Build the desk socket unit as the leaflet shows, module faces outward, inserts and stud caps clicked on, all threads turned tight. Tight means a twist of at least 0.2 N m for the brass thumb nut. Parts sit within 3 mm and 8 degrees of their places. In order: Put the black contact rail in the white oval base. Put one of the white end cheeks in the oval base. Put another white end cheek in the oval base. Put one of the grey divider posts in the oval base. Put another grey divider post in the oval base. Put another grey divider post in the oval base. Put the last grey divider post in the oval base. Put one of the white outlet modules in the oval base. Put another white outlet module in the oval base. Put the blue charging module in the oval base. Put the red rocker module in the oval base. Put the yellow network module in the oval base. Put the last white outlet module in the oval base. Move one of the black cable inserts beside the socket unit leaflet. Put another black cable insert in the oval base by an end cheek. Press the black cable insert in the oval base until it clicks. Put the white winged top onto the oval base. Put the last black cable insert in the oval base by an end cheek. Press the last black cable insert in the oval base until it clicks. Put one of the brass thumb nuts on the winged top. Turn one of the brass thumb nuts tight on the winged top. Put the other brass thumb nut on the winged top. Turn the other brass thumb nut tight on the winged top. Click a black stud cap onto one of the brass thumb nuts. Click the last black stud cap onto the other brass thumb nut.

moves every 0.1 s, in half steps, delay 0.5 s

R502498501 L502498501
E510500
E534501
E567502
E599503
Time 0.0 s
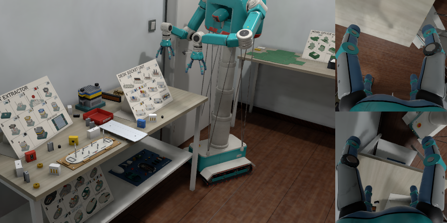C525 R500680902500600499548499412126t500427623i572500623m500572623r428500623e544647956 L551673801500600500452500588126t500573623i573500623m500427623r427500623e618614774

E619504
E623504
E610503
E582502
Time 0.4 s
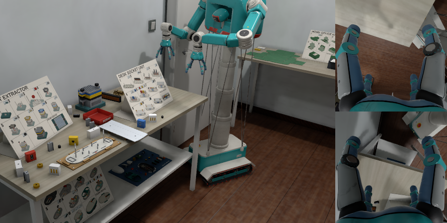C525 R500680902500600500548499412126t500427623i572500623m500572623r428500623e544647956 L551673801500600500452500588126t500573623i573500623m500427623r427500623e618614774

hold
hold
hold
hold
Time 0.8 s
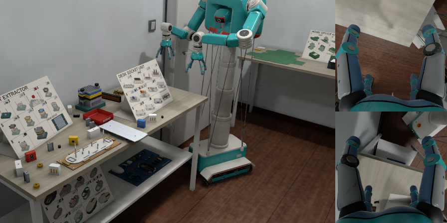C525 R500680902500600500548499412126t500427623i572500623m500572623r428500623e544647956 L551673801500600500452500588126t500573623i573500623m500427623r427500623e618614774

hold
hold
hold
E496500
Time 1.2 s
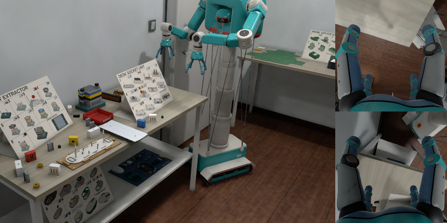C525 R500680902500600500548499412126t500427623i572500623m500572623r428500623e544647956 L551673801500600500452500588126t500573623i573500623m500427623r427500623e618614774

E480501
E453502
E421503
E391504
E367505
E350505
E343505
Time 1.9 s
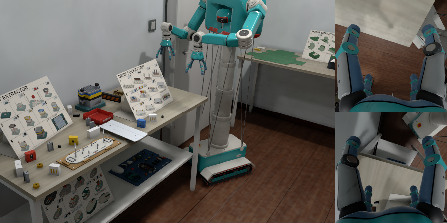C525 R500680902500600499548499412126t500427623i572500623m500572623r428500623e544647956 L551673801500600500452500588126t500573623i573500623m500427623r427500623e618614774

E344505
E355505
E375505
E402504
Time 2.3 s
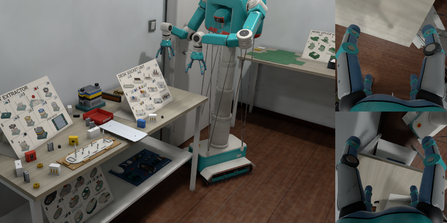C525 R500680902500600500548499412126t500427623i572500623m500572623r428500623e544647956 L551673801500600500452500588126t500573623i573500623m500427623r427500623e618614774

E435502
hold
hold
hold
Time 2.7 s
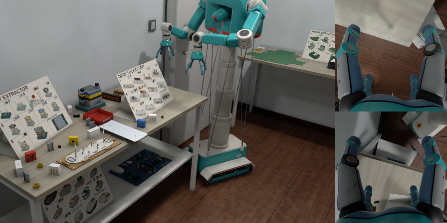C525 R500680902500600500548499412126t500427623i572500623m500572623r428500623e544647956 L551673801500600500452500588126t500573623i573500623m500427623r427500623e618614774

hold
hold
hold
hold
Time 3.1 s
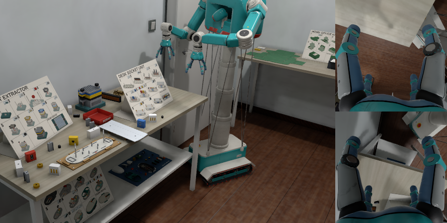C525 R500680902500600500548499412126t500427623i572500623m500572623r428500623e544647956 L551673801500600500452500588126t500573623i573500623m500427623r427500623e618614774

B500500502
B499500507
B497500515
R502496501 B495500524
B494501531
R504496499 L504496501 B493502538
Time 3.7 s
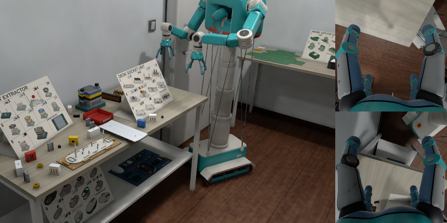C525 R500680902500600500548499412126t500427623i572500623m500572623r428500623e544647956 L551673801500600500452500588126t500573623i573500623m500427623r427500623e618614774

B492503545
B491504553
L502498500 B489505561
B488506568
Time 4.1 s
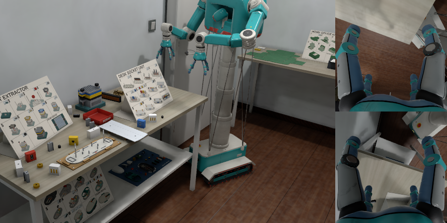C525 R501680898500600499552499415126t500427623i572500623m500572623r428500623e543647954 L557673800500600500448500586126t500573623i573500623m500427623r427500623e623614775

B487508578
R500498498 L502498498 B486509585
R500498496 B484511590
B483512596
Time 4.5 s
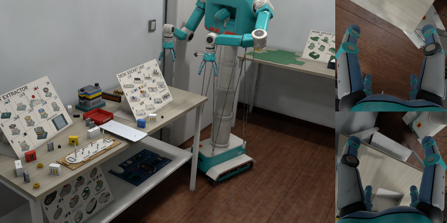C525 R505680886500600500562499421126t500427623i572500623m500572623r428500623e540647948 L572673795500600500438500579126t500573623i573500623m500427623r427500623e640614779

B483515601
L502498500 B483517606
R500498498500498500500 L500498498500498500500 B482518610
L502498501 B482520612
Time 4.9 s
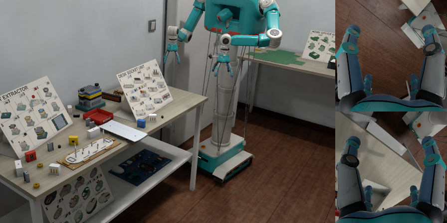C525 R513680869500600500575499434126t500427623i572500623m500572623r428500623e537647937 L596673792500600500425500566126t500573623i573500623m500427623r427500623e665613788

B483523610
B485526609
B486528609
B488529609
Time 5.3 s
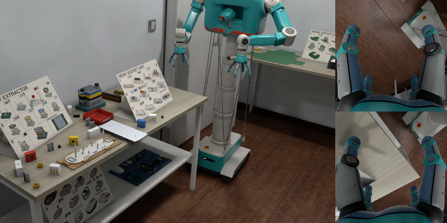C525 R527680851500600500588499452126t500427623i572500623m500572623r428500623e535647923 L625673795500600500412500548126t500573623i573500623m500427623r427500623e692613806

R502498501 B490532604
B491533599
B492535594
B493537589
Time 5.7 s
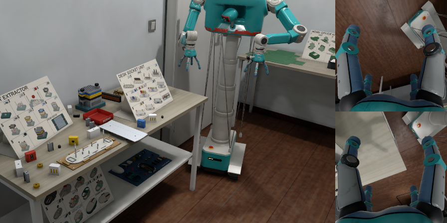C525 R545680837500600500597499475126t500427623i572500623m500572623r428500623e536647908 L654673805500600500403500525126t500573623i573500623m500427623r427500623e717613831

R499498501 B494538581
B495540571
B496542561
L499498498 B497544547
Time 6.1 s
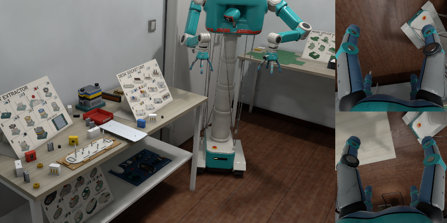C525 R565680826501600500600499497126t500427623i572500623m500572623r428500623e541647893 L678673818500600500400500503126t500573623i573500623m500427623r427500623e734613859

R498498501500502500500 L499498498500502500500 B497546535
L497498499 B498547526
B499547521
hold
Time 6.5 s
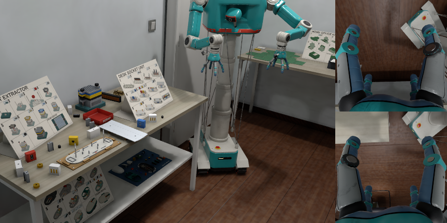C525 R583680818501600500599499515126t500427623i572500623m500572623r428500623e547647880 L696673832500600500401500485126t500573623i573500623m500427623r427500623e743613882

R499498498
R496498500 L497496499
hold
hold
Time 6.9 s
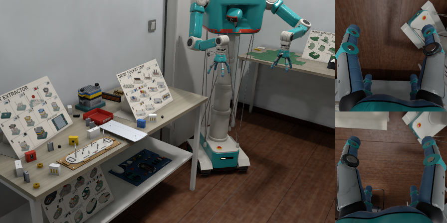C525 R593680815501600500597499524126t500427623i572500623m500572623r428500623e551647873 L703673839500600500403500476126t500573623i573500623m500427623r427500623e746613895

hold
L500498500
hold
hold
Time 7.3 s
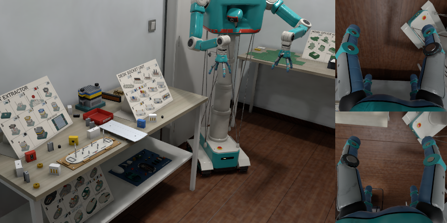C525 R592680814500600500597499524126t500427623i572500623m500572623r428500623e552647871 L703673838500600500403500476126t500573623i573500623m500427623r427500623e747613896

hold
B502500500
B510500499
B523500503
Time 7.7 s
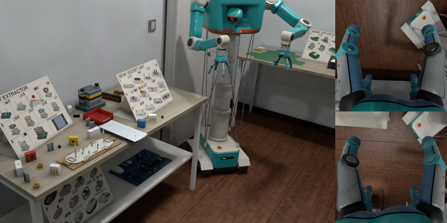C525 R592680815501600500597499523126t500427623i572500623m500572623r428500623e552647872 L703673838500600500403500477126t500573623i573500623m500427623r427500623e746613895

B536500501
B546497483
B554497484
B558496488
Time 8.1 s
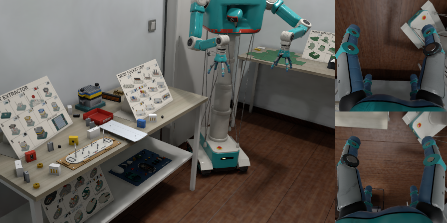C525 R590680815500600500598500522126t500427623i572500623m500572623r428500623e552647872 L701673836500600500402500478126t500573623i573500623m500427623r427500623e746614894

B559496492
B556495497
B549495500
B539495504
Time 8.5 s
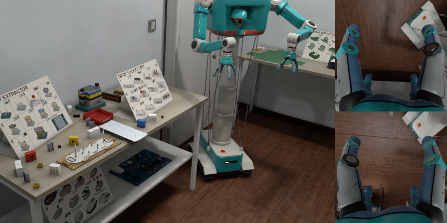C525 R599680797500600500597500525126t500427623i572500623m500572623r428500623e557647856 L710673822500600500403500475126t500573623i573500623m500427623r427500623e751613884

B526495509
hold
B505495508
B508496498
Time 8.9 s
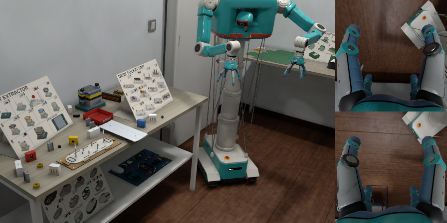C525 R602680774500600500598500522126t500427623i572500623m500572623r428500623e562647834 L713674796500600500402500478126t500573623i573500623m500427623r427500623e757613856

B512496493
B516496491
B521496489
B527495492
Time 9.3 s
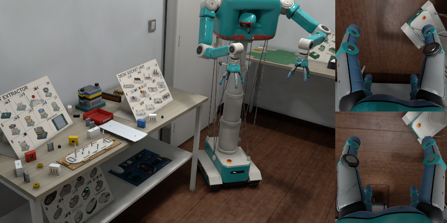C525 R605680765501600500597499523126t500427623i572500623m500572623r428500623e564647823 L716673788500600500403500477126t500573623i573500623m500427623r427500623e759613845

B532494496
B536494495
B541495493
B546494491
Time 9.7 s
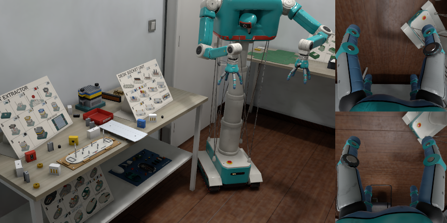C525 R601680761501600500598499518126t500427623i572500623m500572623r428500623e564647820 L713673778500600500402500482126t500573623i573500623m500427623r427500623e759613836

B549494488
B553494485
B557494483
B560493481
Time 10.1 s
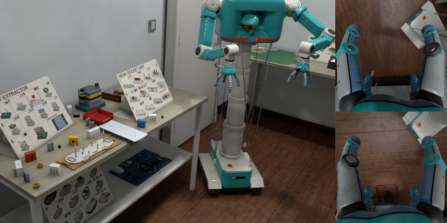C525 R594680750501600500599499510126t500427623i572500623m500572623r428500623e562647813 L707673758500600500401500490126t500573623i573500623m500427623r427500623e758613813

B563493479
R497498500 B565493478
L497498500 B568492476
B570492474
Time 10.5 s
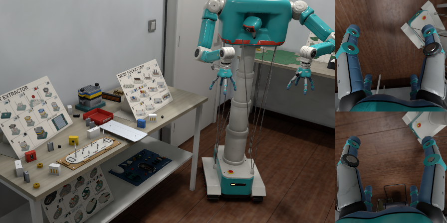C525 R586680733501600500600499500126t500427623i572500623m500572623r428500623e560647800 L699673730500600500400500500126t500573623i573500623m500427623r427500623e755613781

B571491472
B572491471
B573490472
B574489472
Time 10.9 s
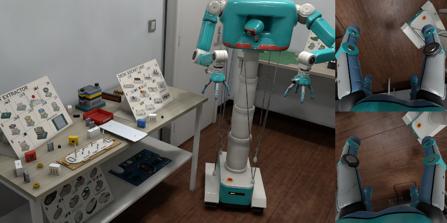C525 R572680713500600500599500488126t500427623i572500623m500572623r428500623e555647783 L684673696500600500401500512126t500573623i573500623m500427623r427500623e747613740

B574489471
B574488471
B573488472
B572487473
